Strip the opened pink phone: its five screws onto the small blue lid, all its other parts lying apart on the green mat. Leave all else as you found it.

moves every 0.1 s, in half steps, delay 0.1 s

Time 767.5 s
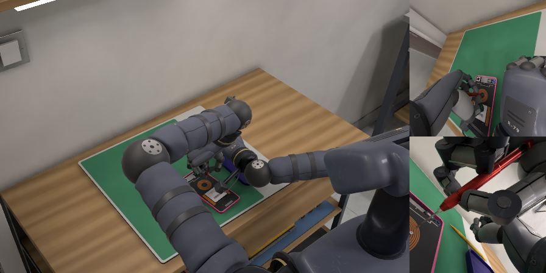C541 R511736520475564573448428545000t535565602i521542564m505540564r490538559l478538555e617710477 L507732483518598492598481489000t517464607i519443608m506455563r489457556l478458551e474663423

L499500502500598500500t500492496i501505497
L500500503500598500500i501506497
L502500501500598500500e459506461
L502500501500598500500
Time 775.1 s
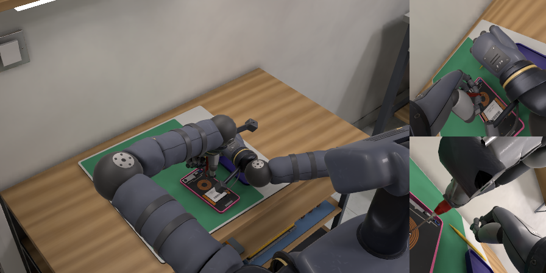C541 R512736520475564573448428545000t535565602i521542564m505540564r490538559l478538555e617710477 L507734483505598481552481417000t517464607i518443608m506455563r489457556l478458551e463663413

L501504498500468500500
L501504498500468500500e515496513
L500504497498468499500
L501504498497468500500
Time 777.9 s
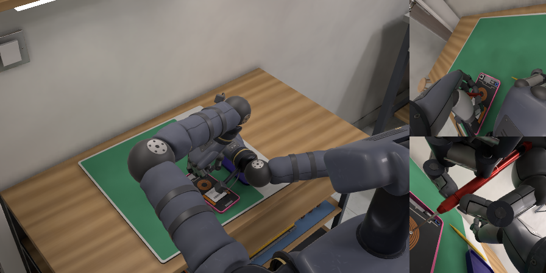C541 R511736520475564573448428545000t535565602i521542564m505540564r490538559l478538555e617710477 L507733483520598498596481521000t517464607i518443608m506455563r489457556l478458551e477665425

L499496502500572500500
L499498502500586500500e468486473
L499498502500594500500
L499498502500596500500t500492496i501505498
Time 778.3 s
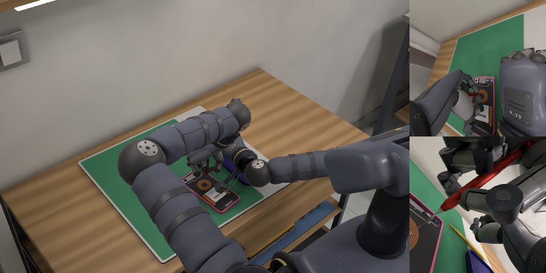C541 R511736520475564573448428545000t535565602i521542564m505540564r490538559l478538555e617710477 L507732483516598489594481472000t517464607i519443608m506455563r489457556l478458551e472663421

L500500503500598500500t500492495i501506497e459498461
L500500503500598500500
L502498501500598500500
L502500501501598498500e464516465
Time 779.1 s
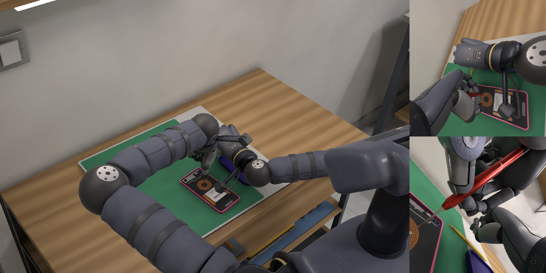C541 R511736520475564573448428545000t535565602i521542564m505540564r490538559l478538555e617710477 L506732483490598482482481404000t517464607i519443608m506455563r489457556l478458551e457667406

L501500498500594500500
L503500500500596500500
L503502500500598500500
L503502500500590500500
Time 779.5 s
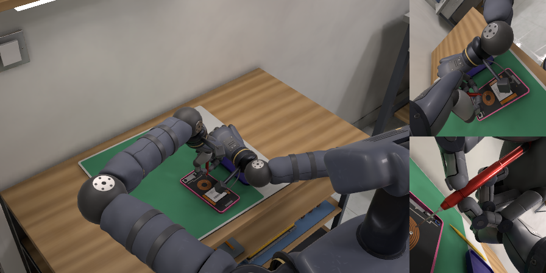C541 R511736520475564573448428545000t535565602i521542564m505540564r490538559l478538555e617710477 L506732484481598493423481439000t517464607i519443608m506455563r489457556l478458551e456673407

L501502498500576500500e523516529
L501502498500558500500
L500500500500540500500t500493496i500505497
L500502500500520500500t500494497i500504498
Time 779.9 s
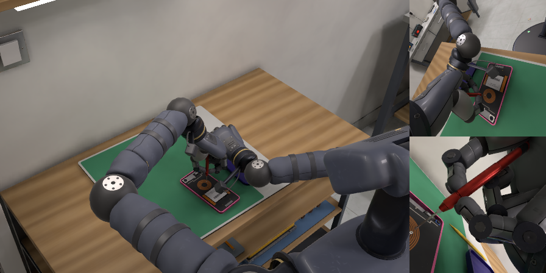C541 R511736520475564573448428545000t535565602i521542564m505540564r490538559l478538555e617710477 L507733484481598504402481490000t517464607i519443608m506455563r489457556l478458551e460678412

L500502500500504500500
L500502500500494500500i501504498
L500500500502490501500
L498500499502488501500
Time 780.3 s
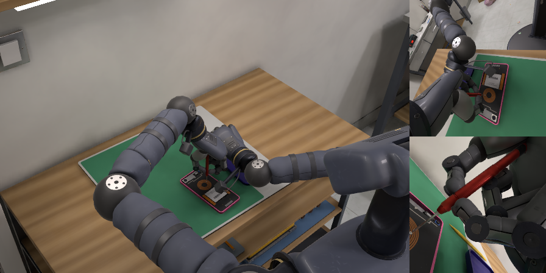C541 R511736520475564573448428545000t535565602i521542564m505540564r490538559l478538555e617710477 L507733484482598505402482497000t517464607i518443608m506455563r489457556l478458551e461679413

L500500500500486500500
L500502500500486500500
L500502500500488500500
L500500500500488500500
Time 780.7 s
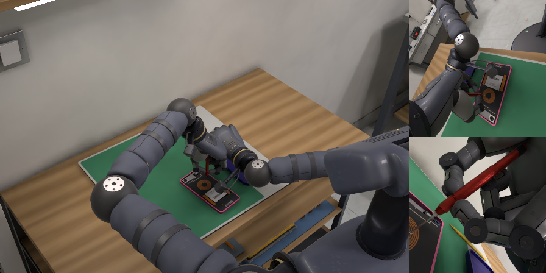C541 R511736520475564573448428545000t535565602i521542564m505540564r490538559l478538555e617710477 L507733484481598504403481488000t517464607i519443608m506455563r489457556l478458551e460678412

L500500500500488500500
hold
hold
hold
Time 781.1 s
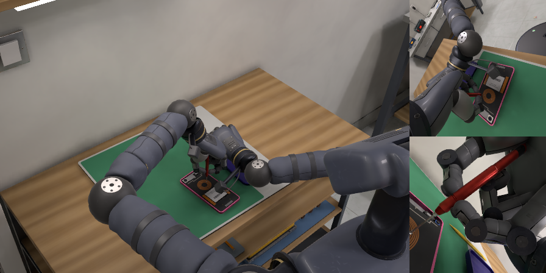C541 R511736520475564573448428545000t535565602i521542564m505540564r490538559l478538555e617710477 L507733484480598502404481480000t517464607i519443608m506455563r489457556l478458551e459678411

L500502500500494500500
L500502500500490500500
L498504499500486500500
L497504500500480500500e494492492
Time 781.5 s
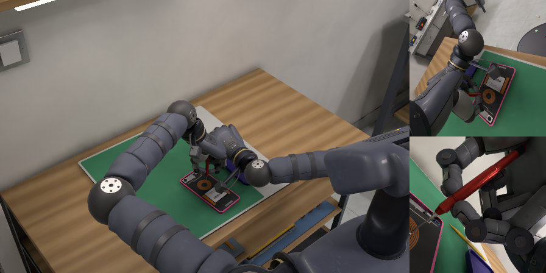C541 R511736520475564573448428545000t535565602i521542564m505540564r490538559l478538555e617710477 L507733484480598501405481477000t517464607i519443608m506455563r489457556l478458551e459678410

L497504500500474500500
L497504500500470500500t501493496i501505498
L498504499500470500500t501492496
L497504500500470500500
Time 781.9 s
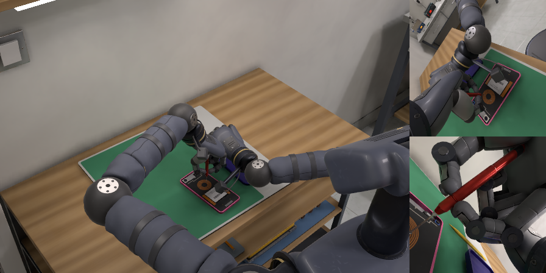C541 R512736520475564573448428545000t535565602i521542564m505540564r490538559l478538555e617710477 L507734484481598498410481460000t518464607i519443608m506455563r489457556l478458551e457676408

L497504500500468500500
L498504499500468500500e497484495
L498504499499468502500
L498504499499470502500
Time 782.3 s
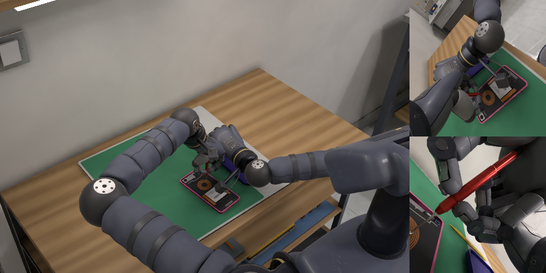C541 R512736520475564573448428545000t535565602i521542564m505540564r490538559l478538555e617710477 L506734484482598494422482440000t518464607i519443608m506455563r489457556l478458551e456674407

L498504499500470500500
L498504499500468500500
L498504499500468500500
L498504499500468500500
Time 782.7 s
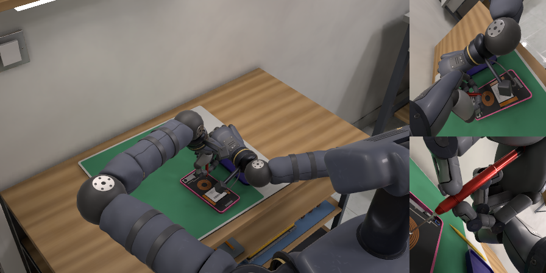C541 R511736520475564573448428545000t535565602i521542564m505540564r490538559l478538555e617710477 L506734484484598489438481424000t518464607i519443608m506455563r489457556l478458551e455671406

L498504499500468500500e501484498
L498504499500470500500
L498504499499470502500
L498504499499468502500
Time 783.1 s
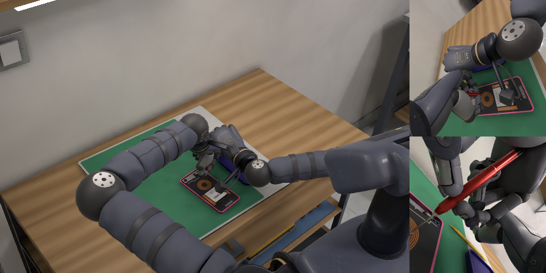C541 R511736520475564573448428545000t535565602i521542564m505540564r490538559l478538555e617710477 L506734484487598486458482411000t518464607i519443608m506455563r489457556l478458551e456668405

L500504500500468500500
L498504499500468500500
L500504497499470502500
L500504497499470502500e508486506
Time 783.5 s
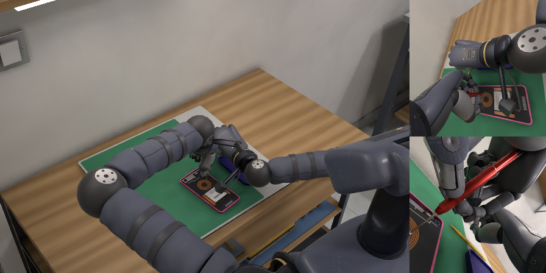C541 R511736520475564573448428545000t535565602i521542564m505540564r490538559l478538555e617710477 L506734484491598484480482404000t518464607i519443608m506455563r489457556l478458551e456667406

L498504499498476499500
L500504500500484500500
L500504500499492502500
hold
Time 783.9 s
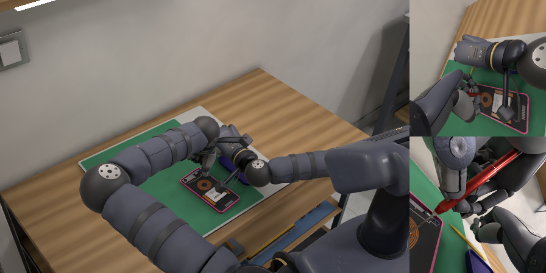C541 R512736520475564573448428545000t535565602i521542564m505540564r490538559l478538555e617710477 L506734484494598482497482402000t518464607i519443608m506455563r489457556l478458551e458665407

hold
L500504497500500500500
L500504497500496500500
L500504500500492500500
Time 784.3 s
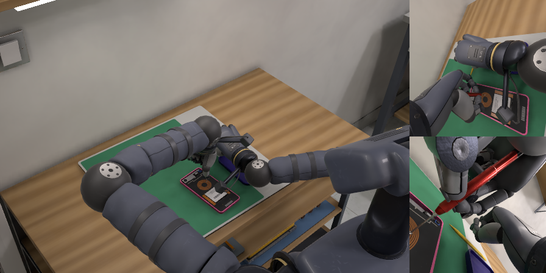C541 R512736520475564573448428545000t535565602i521542564m505540564r490538559l478538555e617710477 L506733483494598482498482402000t518464607i519443608m506455563r489457556l478458551e458665407

L500504500500488500500
L500504497498482499500
L500504497497478500500
L500504500499472502500
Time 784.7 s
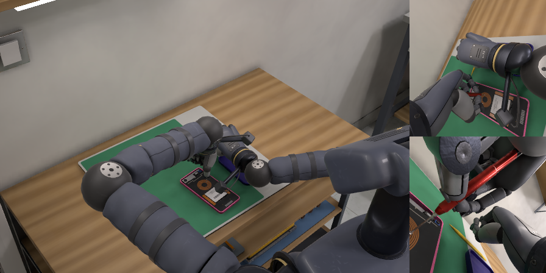C541 R511736520475564573448428545000t535565602i521542564m505540564r490538559l478538555e617710477 L506733483496598481507482402000t518464607i519443608m506455563r489457556l478458551e458664408

L500504500500470500500
L500504497500468500500
L500504497499468502500e516492516
L501504498499468502500
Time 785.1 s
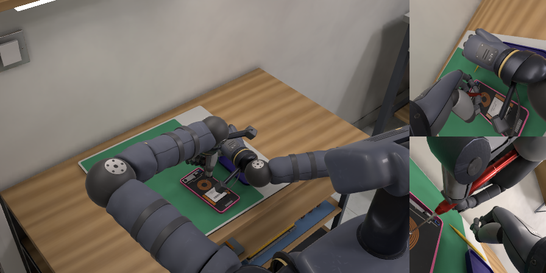C541 R511736520475564573448428545000t535565602i521542564m505540564r490538559l478538555e617710477 L506734483500598481529482406000t518464607i519443608m506455563r489457556l478458551e460664410

L501504498500468500500
L500504497500468500500
L501504498498468499500
L501504498497468500500
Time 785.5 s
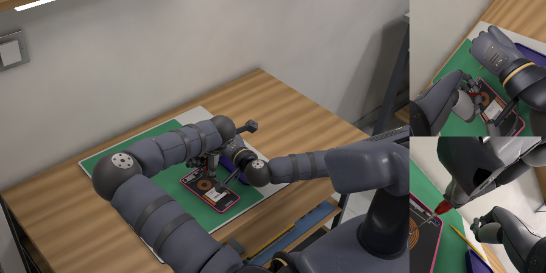C541 R511736520475564573448428545000t535565602i521542564m505540564r490538559l478538555e617710477 L506734483505598482550482415000t518464607i519443608m506455563r489457556l478458551e463663412

L501504498499468502500e515492513
L501504498500468500500
L501504498500470500500
L501504498498470499500
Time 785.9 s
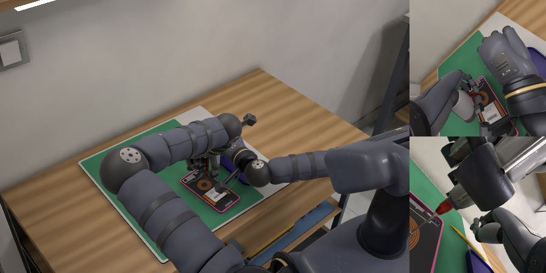C541 R511736520475564573448428545000t535565602i521542564m505540564r490538559l478538555e617710477 L507733483509598483569482430000t518464607i519443608m506455563r489457556l478458551e466662415

L501504498497468500500
L501504498499468502500
L501504498500468500500
L501504498498468499500
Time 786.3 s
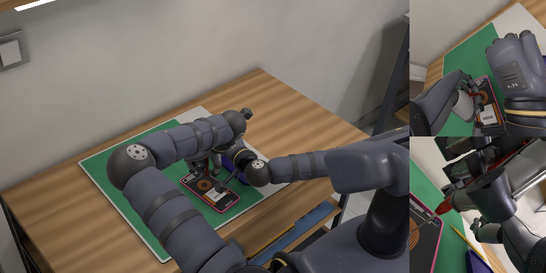C541 R512736520475564573448428545000t535565602i521542564m505540564r490538559l478538555e617710477 L507734483513598486583482448000t518464607i519443608m506455563r489457556l478458551e469662418

L500504500498468499500e517498514
L501504498500468500500
L501504498499468502500
L501504498497468500500
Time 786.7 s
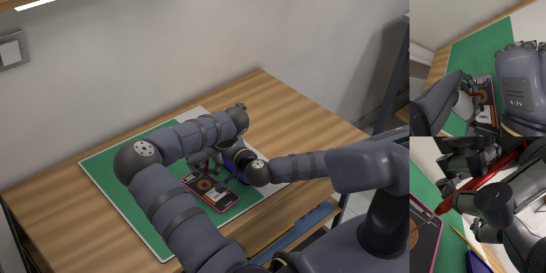C541 R512736520475564573448428545000t535565602i521542564m505540564r490538559l478538555e617710477 L507734483516598489593481469000t518464607i519443608m506455563r489457556l478458551e472662420

L501504498498468499500
L501504498500468500500
L501504498500468500500
L501504498498468499500
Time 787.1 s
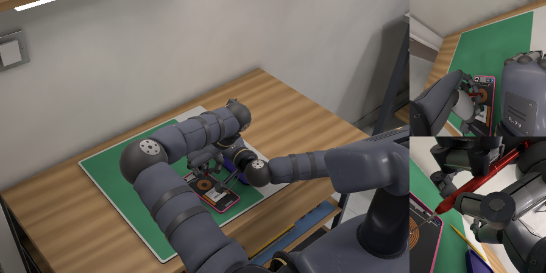C541 R512736520475564573448428545000t535565602i521542564m505540564r490538559l478538555e617710477 L507734483518598493598481492000t518464607i519443608m506455563r489457556l478458551e474663423

L500504500497470500500
L500504500499468502500
L501504498500472500500
L501504498498480499500e509498505
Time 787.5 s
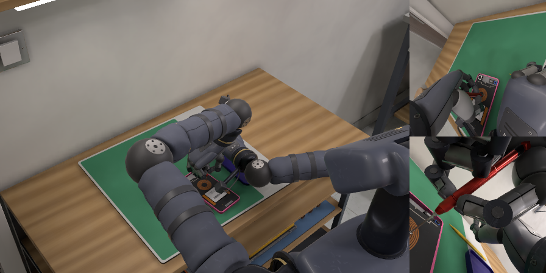C541 R512736520475564573448428545000t535565602i521542564m505540564r490538559l478538555e617710477 L507734483519598497597482515000t518464607i519443608m506455563r489457556l478458551e477665425

L500504500498488499500
L500504500500494500500
hold
hold
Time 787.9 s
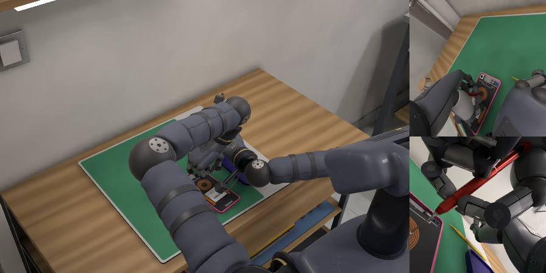C541 R512736520475564573448428545000t535565602i521542564m505540564r490538559l478538555e617710477 L508734483520598500595481525000t518464607i519443608m506455563r489457556l478458551e478665425

hold
hold
L500500500
L500496500498502499500
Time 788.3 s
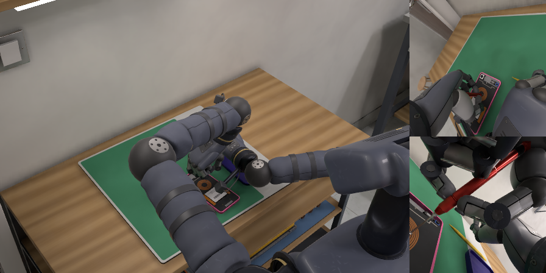C541 R512736520475564573448428545000t535565602i521542564m505540564r490538559l478538555e617710477 L508733483520598500595481526000t518464607i519443608m506455563r489457556l478458551e478665425

L500494500498514499500
L499492502500530500500
L497494500500552500500
L497496500500572500500
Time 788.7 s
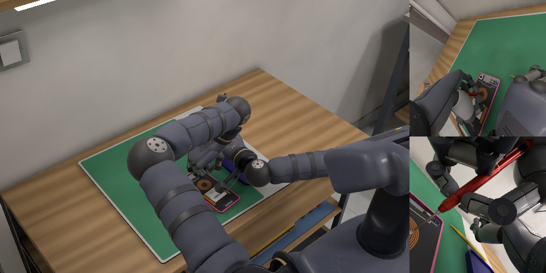C541 R511736520475564573448428545000t535565602i521542564m505540564r490538559l478538555e617710477 L507733483520598497597481515000t518464607i519443608m506455563r489457556l478458551e477664425

L499498502500586500500e469488474
L499498502500594500500
L499498502500596500500e458494463
L500500503500598500500
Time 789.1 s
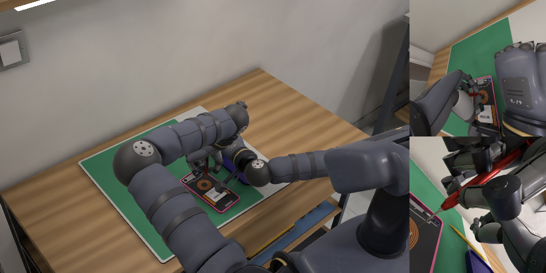C541 R511736520475564573448428545000t535565602i521542564m505540564r490538559l478538555e617710477 L507732483514598485588481456000t518464607i519443608m506455563r489457556l478458551e470662419

L502500501500598500500e458504460
L502500501501598498500
L502500501501598498500e464512462
L500500500500598500500
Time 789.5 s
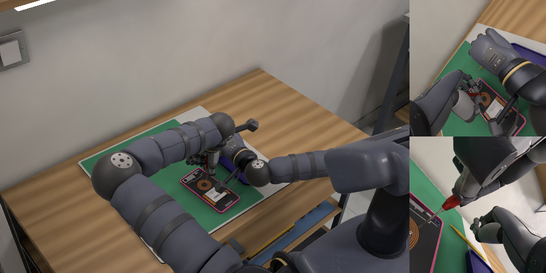C541 R511736520475564573448428545000t535565602i521542564m505540564r490538559l478538555e617710477 L506732483501598480535481408000t518464607i519443608m506455563r489457556l478458551e461663411

L500498503500596500500
L502500501501594498500
L502502501500594500500e489530494
L500500500500594500500
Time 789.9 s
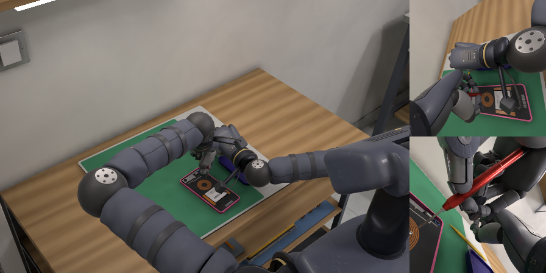C541 R511736520475564573448428545000t535565602i521542564m505540564r490538559l478538555e617710477 L506732484488598484465481408000t518464607i519443608m506455563r489457556l478458551e456668406

L503500500500596500500
L503502500500598500500e513534521
L503502500501590498500
L503502500501576498500
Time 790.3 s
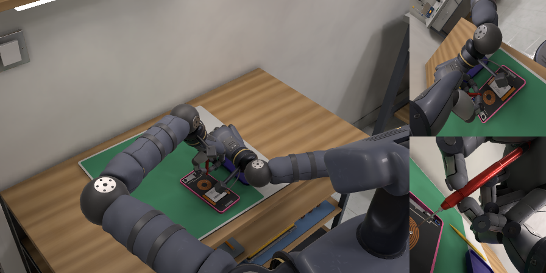C541 R511736520475564573448428545000t535565602i521542564m505540564r490538559l478538555e617710477 L506732484480598496413481454000t518464607i519443608m506455563r489457556l478458551e457675408

L501502498502558501500e519510524
L500502500502540501500
L500502500500520500500
L501502498499504502500
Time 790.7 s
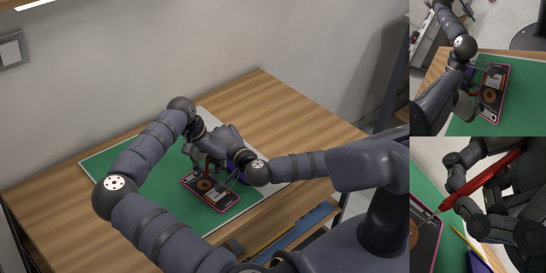C541 R511736520475564573448428545000t535565602i521542564m505540564r490538559l478538555e617710477 L507733485481598506402481496000t518464607i519443608m506455563r489457556l478458551e461678413

L500500500499494502500
L500500500500490500500
L500502500500488500500
L500502500500486500500
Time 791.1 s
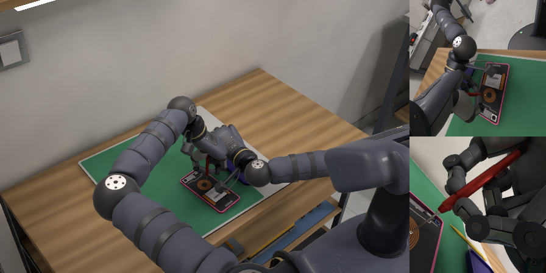C541 R511736520475564573448428545000t535565602i521542564m505540564r490538559l478538555e617710476 L507733485481598505402481495000t518464607i519443608m506455563r489457556l478458551e461678413

L500502500500486500500
L500500500500488500500
L500500500500488500500
L498502499500488500500
